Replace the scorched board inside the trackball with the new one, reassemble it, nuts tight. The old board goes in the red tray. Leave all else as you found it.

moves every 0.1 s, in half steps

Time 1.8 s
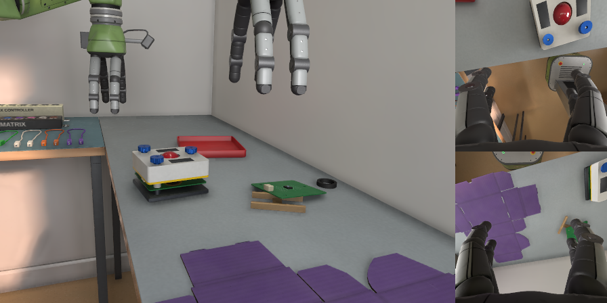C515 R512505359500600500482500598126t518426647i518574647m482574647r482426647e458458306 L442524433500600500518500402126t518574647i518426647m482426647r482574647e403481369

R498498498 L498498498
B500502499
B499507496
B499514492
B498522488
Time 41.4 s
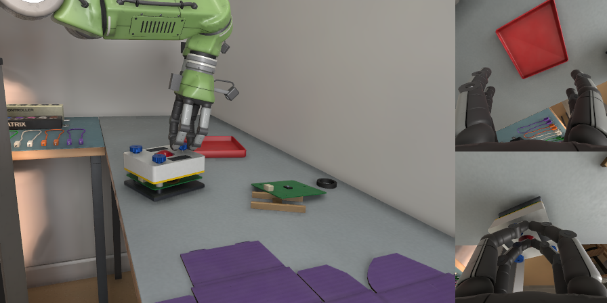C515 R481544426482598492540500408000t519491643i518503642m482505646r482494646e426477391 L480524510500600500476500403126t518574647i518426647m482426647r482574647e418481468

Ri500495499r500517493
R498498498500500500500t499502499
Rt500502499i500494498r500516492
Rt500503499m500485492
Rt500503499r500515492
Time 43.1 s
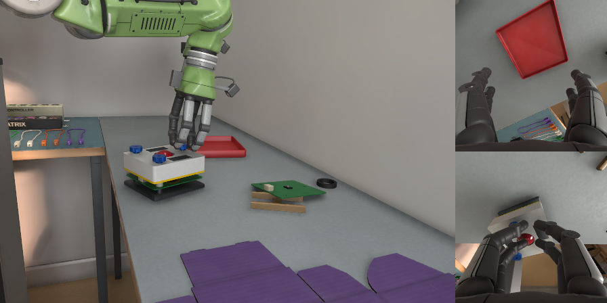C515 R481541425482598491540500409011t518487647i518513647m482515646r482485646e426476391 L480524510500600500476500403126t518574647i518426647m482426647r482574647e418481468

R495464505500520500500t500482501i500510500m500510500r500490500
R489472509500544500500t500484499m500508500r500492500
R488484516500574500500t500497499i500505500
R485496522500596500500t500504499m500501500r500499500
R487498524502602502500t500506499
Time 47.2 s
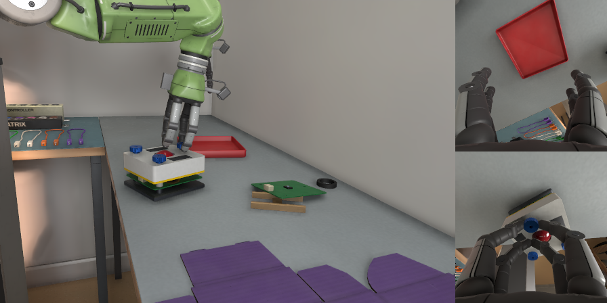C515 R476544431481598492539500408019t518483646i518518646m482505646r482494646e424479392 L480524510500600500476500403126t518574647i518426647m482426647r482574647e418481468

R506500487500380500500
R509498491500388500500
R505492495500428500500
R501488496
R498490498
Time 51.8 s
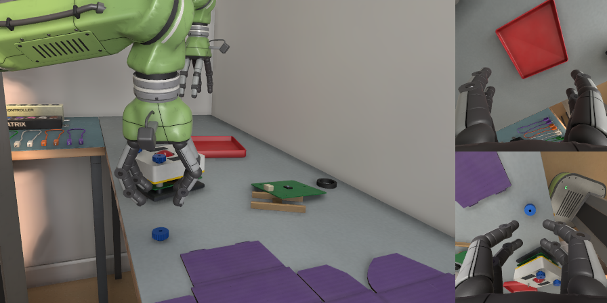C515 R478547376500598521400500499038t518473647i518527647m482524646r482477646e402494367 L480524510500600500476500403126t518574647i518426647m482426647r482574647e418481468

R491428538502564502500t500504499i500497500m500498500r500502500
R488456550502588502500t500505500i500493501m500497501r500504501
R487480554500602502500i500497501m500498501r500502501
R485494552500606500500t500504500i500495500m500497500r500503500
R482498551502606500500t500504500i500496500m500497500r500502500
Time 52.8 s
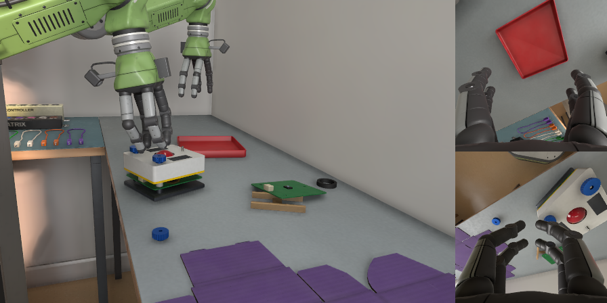C515 R470536401521598496518500598015t518484646i518515646m482515646r482486646e392497369 L480524510500600500476500403126t518574647i518426647m482426647r482574647e419481468

R468498551500606500500t500500501i500502501m500502501r500497501
R466500551502606500500
R464500551502606500500i500506502
R463498553502606500500
R466498551502594500500
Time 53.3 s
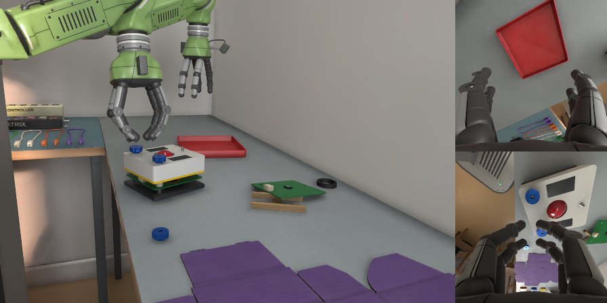C515 R461536415509598480592499540016t518484647i518516647m482516646r482484647e400496378 L480524510500600500476500403126t518574647i518426647m482426647r482574647e419481468

R471498540502576502500
R479498525502550502500
hold
R496500501500504500500
R498500498500500500500
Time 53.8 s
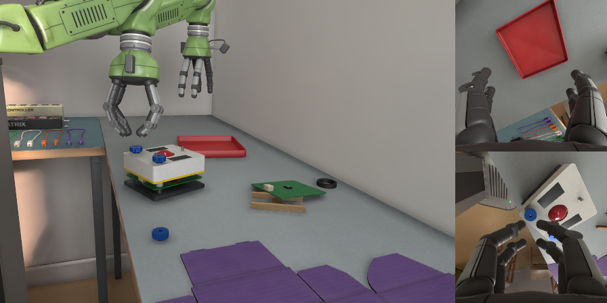C515 R457536421501598479600500503016t518484647i518516647m482516646r482484647e403493382 L480524510500600500476500403126t518574647i518426647m482426647r482574647e418481468

hold
hold
R498504498
R498512498
R498518496
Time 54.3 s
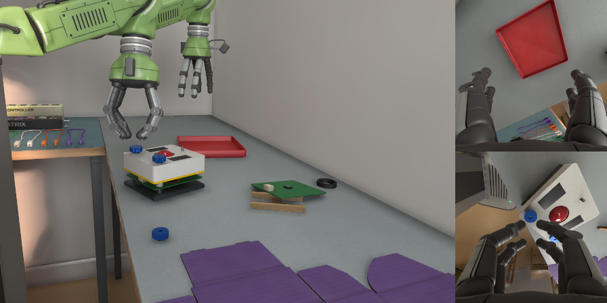C515 R457538421501598479600500503016t518484647i518516647m482516646r482484647e403493382 L480524510500600500476500403126t518574647i518426647m482426647r482574647e419481468

R498520498t500501500i500499500r500501500
R498518498t500506500i500495500m500495500r500505500
R500514498
R498512498t500506500i500495500m500495500r500505500
R496514497i500495500m500495500r500505500
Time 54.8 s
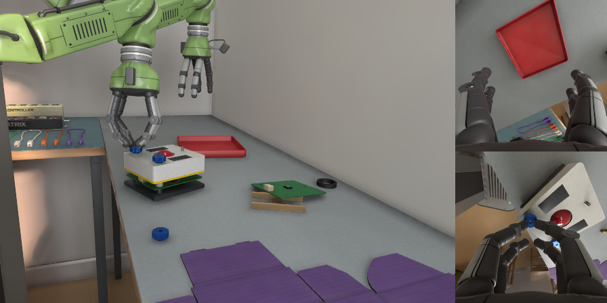C515 R457541421501598479600500503008t518489647i518513647m482511647r482489647e402495381 L480524510500600500476500403126t518574647i518426647m482426647r482574647e419481468

R496518497t501501499i500499500m500495500r500505500
R495524495m500495500r500506500
R493528495m500495500
R493532495t501517493i500477489m500479488r500521488
R493534495496496502500t501530483i500459474m500462471r500538470
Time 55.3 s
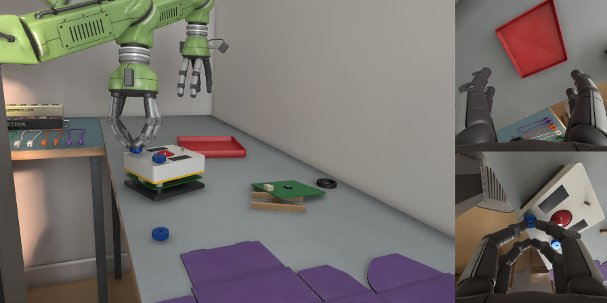C515 R457542421502598481600498503008t518489646i518513646m482505646r482495646e402496381 L479524510500600500476500403126t518574647i518426647m482426647r482574647e419481468

R493534495494492503500t501538474i500449459m500454457r500546456
R495534495494482503500
R497534494494468503500m500456459r500545458
R499534496494456503500
R499534496492448503500
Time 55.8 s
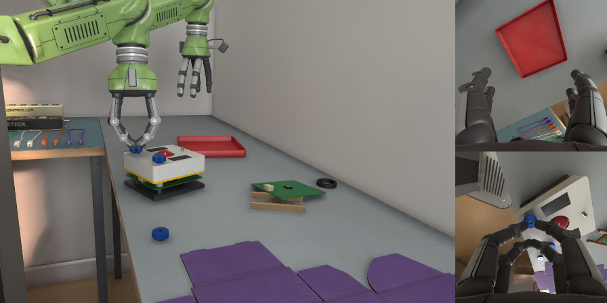C515 R458542421507598483596497527008t518489645i518513646m482504645r482496645e400497379 L479524510500600500476500403126t518574647i518426647m482426647r482574647e419481468

R500534498492440503500
R500534498492432501500
R500534500494424501500
R500534500494418501500
R500534500494434501500
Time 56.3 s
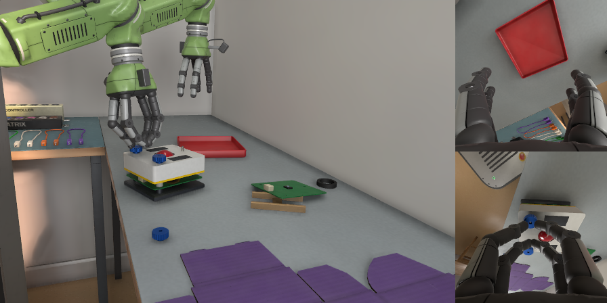C515 R460542423518598490560497580008t517489645i518513646m482504645r482496645e397498376 L479524510500600500476500403126t518574647i518426647m482426647r482574647e419481468

R496534497494468501500
R495534495
hold
R493534495494498501500
R496530497494470501500t501533480i500454468m500461469r500539468
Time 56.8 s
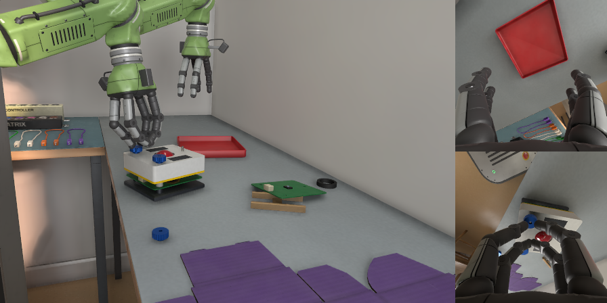C515 R460542423518598492552498585008t517489645i518513646m482504645r482496645e396498375 L479524510500600500476500403126t518574647i518426647m482426647r482574647e419481468

R498524502494424501500t501528485i500461476m500467477r500533476
R499520506496392499500t501525488i500465481m500472481r500529481
R497518508496382499500t501522490i500469484m500475484r500526484
R495516511498380498500t501520491i500471486m500477486r500523486
R493516511498380498500t501519491i500473487m500479487r500521487
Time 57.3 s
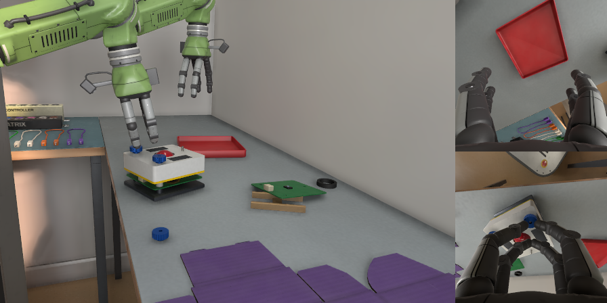C515 R460541427518598510458499591008t518489646i518513646m482505645r482495646e393498372 L479524510500600500476500403126t518574647i518426647m482426647r482574647e419481468

R491516509500380498500t501518492i500475488m500480488r500520488
R489516507500380498500t501517493i500476489m500481490r500519489
R487516506500380498500m500482490
R484516502500380498500t500516493i500476490r500518490
R484518500500378500500i500477490m500483491
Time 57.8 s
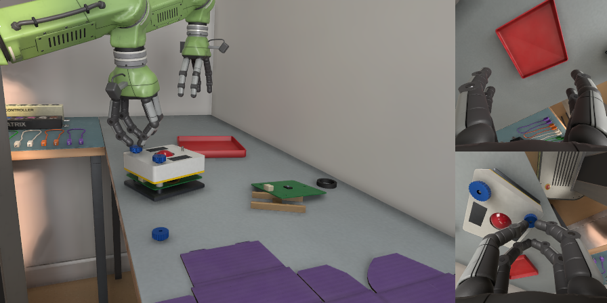C515 R457541429501598521400500505008t518489646i518513646m482505645r482495646e395496372 L479524510500600500476500403126t518574647i518426647m482426647r482574647e418481468

R483518496500378500500
R485518494502380500500t500515493
R487518490502380500500i500477490r500517490
R488516487502378502500r500517491
R490518485500378502500t501514494
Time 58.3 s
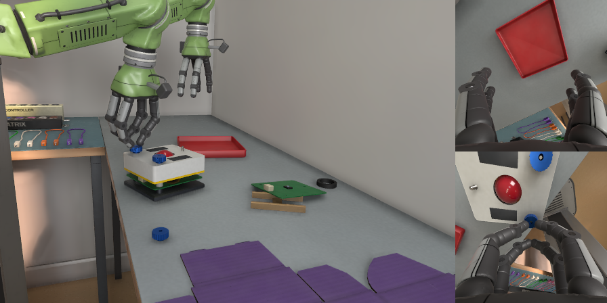C515 R453541427482598510449499414008t518490646i518514646m482505645r482495645e402492377 L479524510500600500476500403126t518574647i518426647m482426647r482574647e419481468

R492518485500378502500
R496518482502378502500
R500518482502380502500
R502518482500378502500i500477491m500484492
R506516483499378504500t501511495i500481492m500487493r500513493
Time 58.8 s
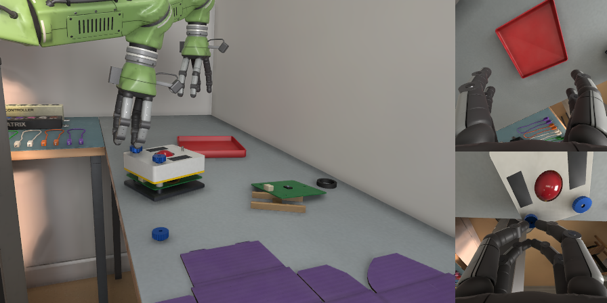C515 R453541423484598489552499415008t518490646i518514646m482505645r482495645e404485381 L479524510500600500476500403126t518574647i518426647m482426647r482574647e419481468

R508514485499380504500t501501498i500492497m500500498r500501498
R505516491499440504500t501491500i500504500m500513501r500487501
R496518501498534502500t501489501i500508501m500516502r500484502e504488499 Le500502500
R489516507500598502500t501488502i500511502r500486502
R489514511500618502500t501487503i500512503
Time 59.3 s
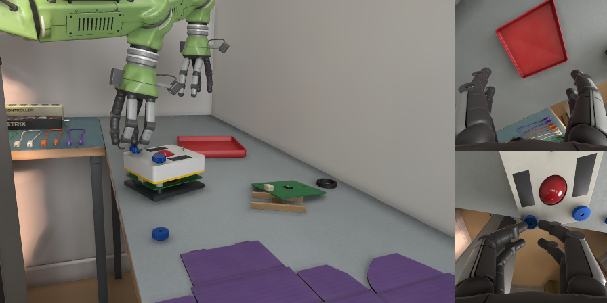C515 R453542423483598491547500412017t518487643i518521646m482520647r482480647e404482381 L479524510500600500476500403126t518574647i518426647m482426647r482574647e419481468

R492514513498622502500t501485504i500505501r500497500
R496512513498622502500t502483506i500501500m500501500
R500510514498622502500t502481507i500498500
R502508514500622502500
R506500511500622500500t500501500
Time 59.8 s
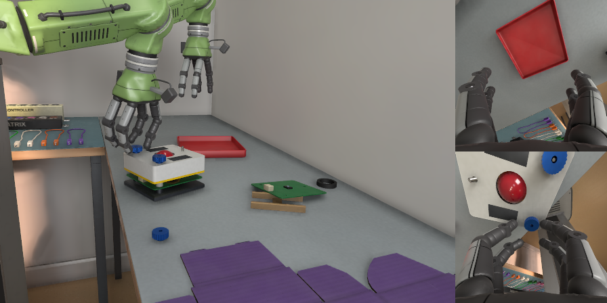C515 R454544428483598512442500419036t519470649i518522647m482522647r482478647e402489377 L480524510500600500476500403126t518574647i518426647m482426647r482574647e419481468

R507502507500622500500t499505499
R509502505500622500500t499507499
R510500503500620502500t500505499
R512500500500620500500t500504499
R514500498500622500500t500502499
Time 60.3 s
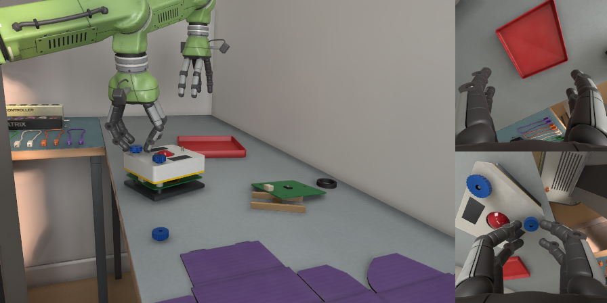C515 R457544429503598520401500516028t519478647i518522647m482522647r482478647e395494372 L480524510500600500476500403126t518574647i518426647m482426647r482574647e419481468

R511500494500622500500
R509500491500620500500t500501500i500499500m500499500r500501500
R509500489502620500500t500505500i500494500m500494500r500506500
R506498487502622498500
R504500485500622500500t500505500i500494500m500494500r500506500
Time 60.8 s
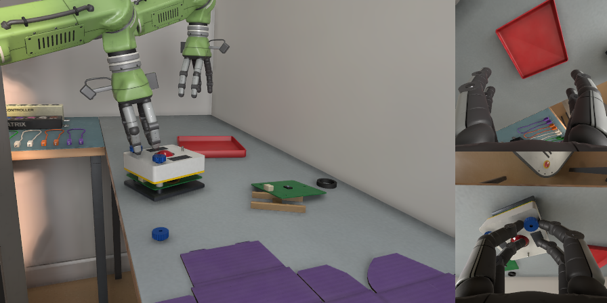C515 R461544426520598507470500595021t518482647i518519647m482517647r482483647e392496371 L480524510500600500476500403126t518574647i518426647m482426647r482574647e419481468

R500498484500622500500t500499500i500500499m500494500r500506500
R498500484500620500500m500494500r500506500
R496500484500620500500t500500499m500494500r500506500
R492500487500622500500m500494500r500506500
R489500489500622500500m500494500r500506500
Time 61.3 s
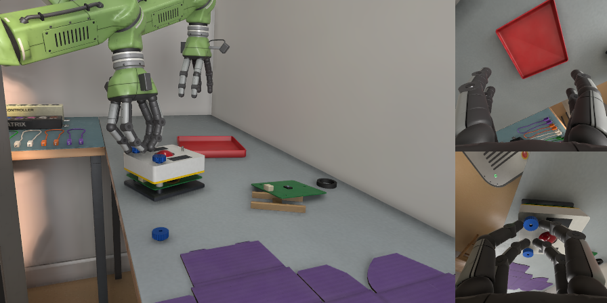C515 R460544422515598485572500569023t518481647i518520647m482508647r482491647e397496376 L480524510500600500476500403126t518574647i518426647m482426647r482574647e419481468

R485500490500620500500t500501500i500498500m500498499r500502499
R485498494500620500500t500507498i500491497m500492496r500508496
R488498498500590500500t500512496i500483494m500485492r500515492
R494498499500540500500t500514494i500480492m500482490r500518490
R500500498500478500500t500512495i500485494m500486492r500514492
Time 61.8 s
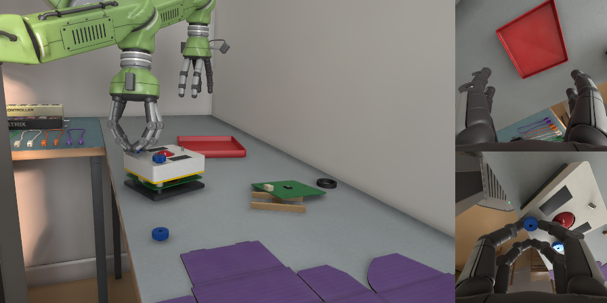C515 R457544421501598479600500505019t518482646i518517646m482505645r482495645e402495381 L480524510500600500476500403126t518574647i518426647m482426647r482574647e419481468

R508500499500422500500t500508497i500490497m500491496r500509496
R510500503500390500500t500509497i500488496m500489495r500511495
R511500507500380500500t500508498i500490497m500491496r500509496
R509500509502380500500t500509497i500488496m500489495r500511495
R505500509502380500500t500511496i500485495m500487494r500513494
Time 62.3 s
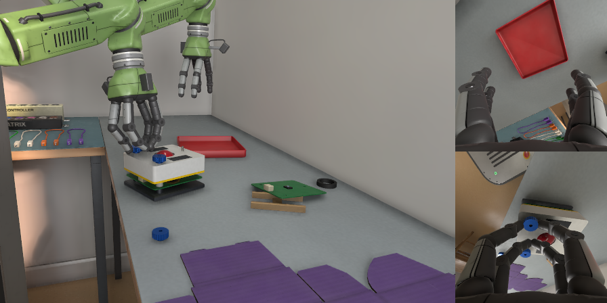C515 R460544423518598490549500587019t518482646i518518646m482506646r482494645e396496376 L480524510500600500476500403126t518574647i518426647m482426647r482574647e419481468

R504502512500380500500t500512496i500484494m500485493r500515493
R500502514500380500500t500513495i500481493m500483492r500517492
R498500512500380500500t500514495i500480492m500482491r500518491
R494500513500378500500t500514494
R491500511500378500500
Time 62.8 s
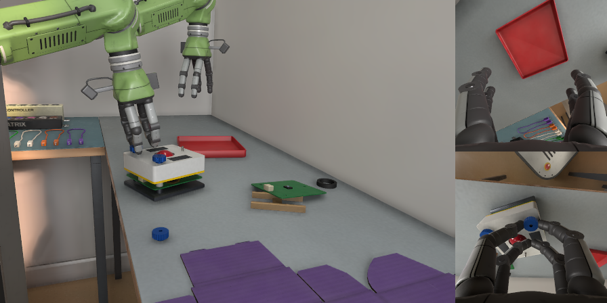C515 R460544427517598512444500583018t518483646i518518646m482505646r482495646e392496371 L480524510500600500476500403126t518574647i518426647m482426647r482574647e419481468

R487500508502380500500
R485500506502380500500
R484502504500380498500
R484500500500378498500
R483500496500378500500
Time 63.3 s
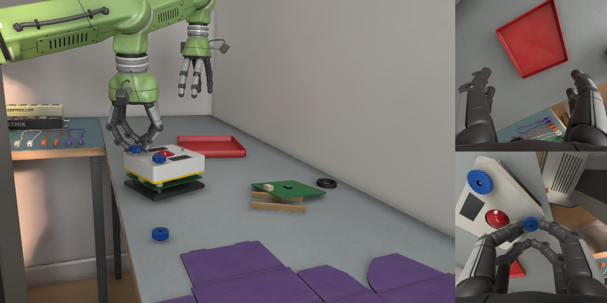C515 R456544429497598521401500487018t518483646i518518646m482505646r482495646e395494372 L480524510500600500476500403126t518574647i518426647m482426647r482574647e419481468

R483500494500378500500
R485500492500380500500
R488500487500380500500
R490500485500378500500
R492500485500378500500
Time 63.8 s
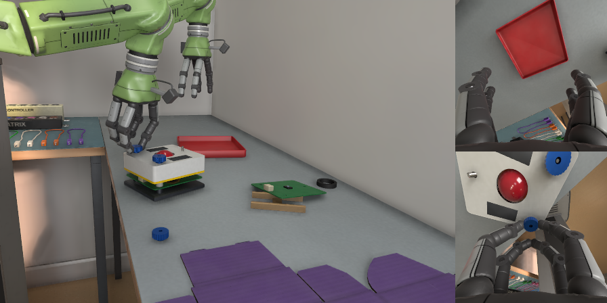C515 R453544426480598506467499406018t518483646i518518646m482505646r482495646e402490377 L480524510500600500476500403126t518574647i518426647m482426647r482574647e419481468

R496500482500378500500
R500500482500378500500
R502500484500380500500t500513495i500482493m500483491r500517491
R506500485500378500500t500506498i500491497m500492496r500508496
R508498487502380500500t500501500i500501500m500500501r500500501
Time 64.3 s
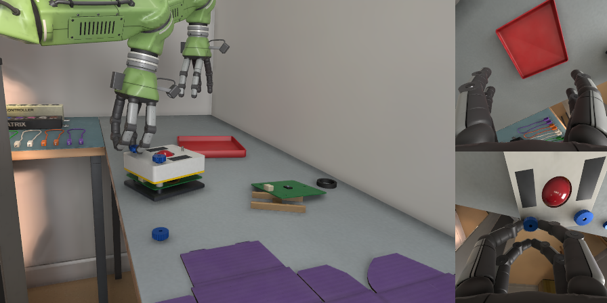C515 R454544422485598485570499428019t518482646i518517646m482506646r482494646e404483381 L480524510500600500476500403126t518574647i518426647m482426647r482574647e419481468

R507498491500410500500t500499500m500501500r500499500
R503498496500458500500t500499500i500502500m500501500r500499500
Rt500499499i500502500m500502499r500498499
Rt500498500i500503500m500503500r500497500
R498500498500500500500t500494500i500505500m500511500r500489500
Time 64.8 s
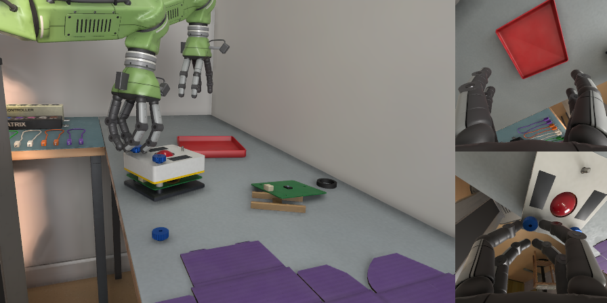C515 R455544421490598481588500452027t518479647i518521646m482509646r482490646e404481381 L480524510500600500476500403126t518574647i518426647m482426647r482574647e419481468

R496500501500506500500i500503500m500513500r500487500
R492500503500544500500t500498500i500499500r500490500
R491498507500590500500t500502500i500498500
R489498509500614500500t500504500i500499500m500503501
R491498511500620500500
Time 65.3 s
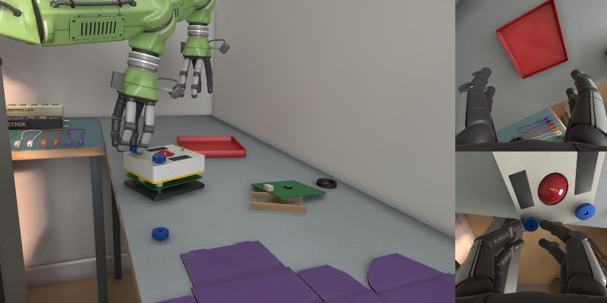C515 R453544423481598491541500409028t518478647i518522646m482522646r482479646e405483381 L480524510500600500476500403126t518574647i518426647m482426647r482574647e419481468

R494500513500622500500t500501500r500499500
R498500512500622498500
R500500512500620498500
R502500512500620500500
R507498511500622500500
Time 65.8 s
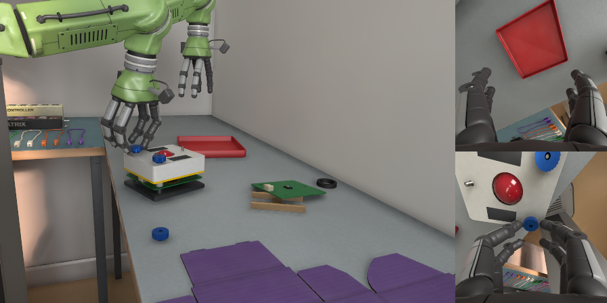C515 R453544428484598513436499423028t518478647i518522646m482522647r482478646e401491377 L480524510500600500476500403126t518574647i518426647m482426647r482574647e419481468

R509498509500620500500
R511500507500620500500
R512500502500622500500
R512500498500622500500
R512500496500622500500t500502500i500498500m500497500r500501500
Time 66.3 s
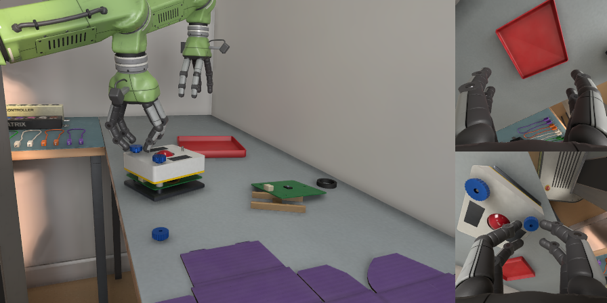C515 R458544429504598520403499523028t518478647i518522646m482522647r482478646e394495372 L480524510500600500476500403126t518574647i518426647m482426647r482574647e419481468

R511500493500622500500t500505500i500495500m500494500r500504500
R509498491500622500500t500505500
R507498489500622498500t500505500i500495500m500494499r500504500
R506498487500620498500t500501500i500501500m500494500r500504501
R502500486500620500500i500501500m500495500r500504500
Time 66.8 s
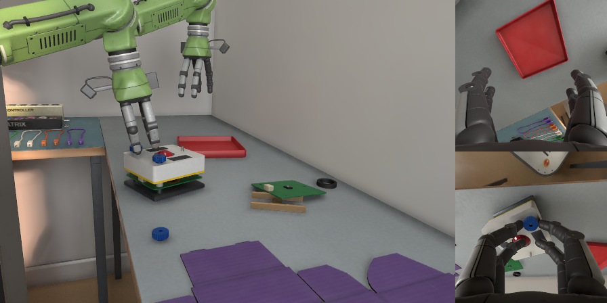C515 R461544426520598505476500597023t518481648i518520647m482514647r482483647e392497371 L480524510500600500476500403126t518574647i518426647m482426647r482574647e419481468

R498500484500622500500m500495500r500505500
R496498484500622500500m500494500r500505500
R494498487502620500500m500495500r500505500
R490500487500620500500m500495500r500505500
R487500490500622500500m500496500r500505500
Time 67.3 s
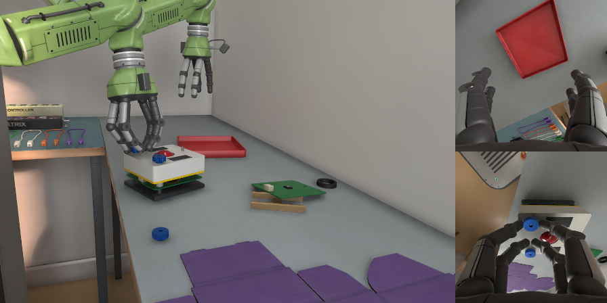C515 R459544422514598484577500564023t518481647i518520647m482506647r482490647e397496377 L480524510500600500476500403126t518574647i518426647m482426647r482574647e419481468

R485498492500622500500t500501499r500505500
R485498494500614500500t500503499i500497499m500498499r500502499
R490500497500576500500t500507498i500491497m500492496r500507496
R496500499500524500500t500511496i500486495m500487493r500512493
R504500499500460500500t500512495i500485494m500485492r500514493
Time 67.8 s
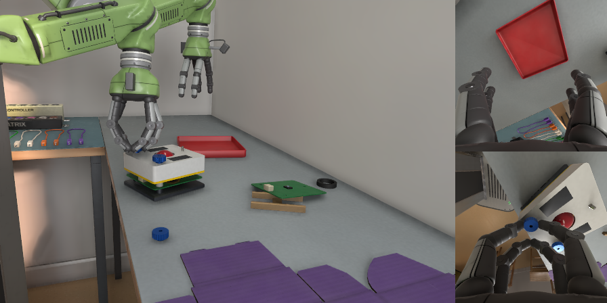C515 R457544421501598479600500507019t518483647i518518646m482504646r482493646e402495381 L480524510500600500476500403126t518574647i518426647m482426647r482574647e419481468

R510500501500410500500
R511500505500384500500t500511496i500486495
R511500507500380500500
R509500509502380500500
R506500511502380500500
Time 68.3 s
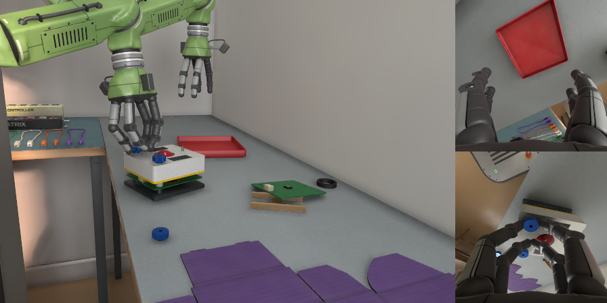C515 R460544423518598491543500590019t518483646i518518646m482504646r482493646e396496376 L480524510500600500476500403126t518574647i518426647m482426647r482574647e419481468

R504500514502380498500
R500500514500380498500
R496500515500380500500
R494500513500380500500
R491500511502380500500
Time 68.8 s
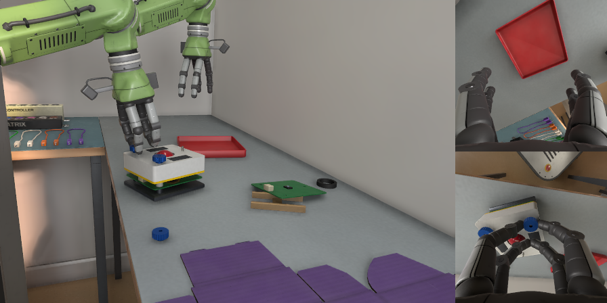C515 R460544428516598513439500579019t518483646i518518646m482504646r482493646e392497371 L480524510500600500476500403126t518574647i518426647m482426647r482574647e419481468

R487500510500378500500
R485500508500378500500
R484500504500378500500
R484500500502380500500
R484500498502380500500
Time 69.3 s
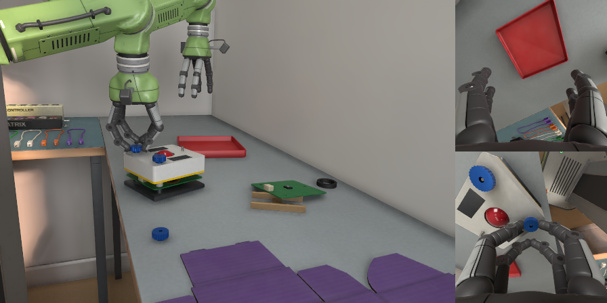C515 R456544429495598521402499481019t518483646i518518646m482504646r482493646e395495373 L480524510500600500476500403126t518574647i518426647m482426647r482574647e419481468

R483500496500380500500
R485500492500378500500
R487500490500378500500
R490500487500378500500
R492500485502378500500
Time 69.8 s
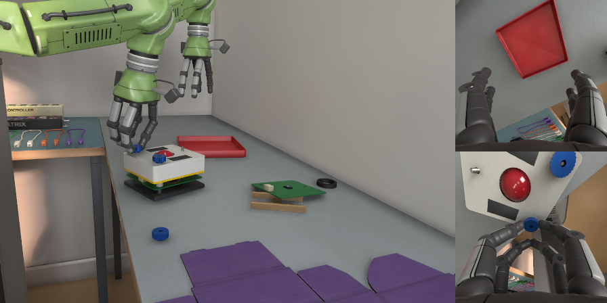C515 R453544426479598505473499404019t518483646i518518646m482504646r482493646e403490378 L480524510500600500476500403126t518574647i518426647m482426647r482574647e419481468

R496500484502378500500
R500500484500378500500
R502500484500378500500t500509497i500488496m500489495r500511495
R504498485500380500500t500503499i500495499m500496498r500504498
R507498489500390500500t500499500i500501500m500501500r500499500
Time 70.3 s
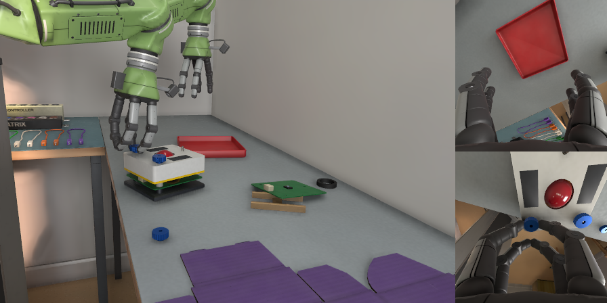C515 R454544422486598484574500432020t519483647i518519646m482505646r482493646e404483381 L480524510500600500476500403126t518574647i518426647m482426647r482574647e419481468

R501498496500468500500t500499500i500501500m500501500r500499500
R494498503500560500500t500498500i500501500m500502500r500498500
R491500509500610500500t500498500i500502500m500502500r500498500
R492500513502620500500t500495500i500505500m500506500r500494500
R494498513500620500500t500495500i500505500m500512500r500488500
